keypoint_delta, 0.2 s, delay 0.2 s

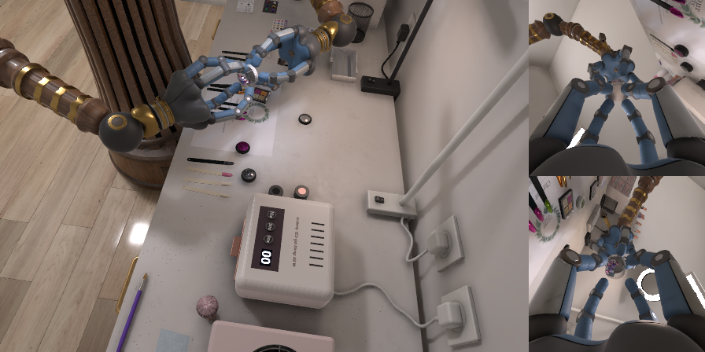R -26 533 609, 79 0 61, 20 -94 -26, 54, tips 0 -37 179, 37 0 179, 0 37 179, -37 0 179. L 19 533 643, -79 1 -61, 7 100 -7, 26, tips 0 24 177, 24 0 177, -1 -22 177, -25 1 177. Camera 1442, 6 84 54, 100 -7 0

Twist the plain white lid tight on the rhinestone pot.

R500502498502486497496513505t500509498i490500497m500490498r511500497 L500500500499485502501514500t500489494i482500490m501517490r518499490
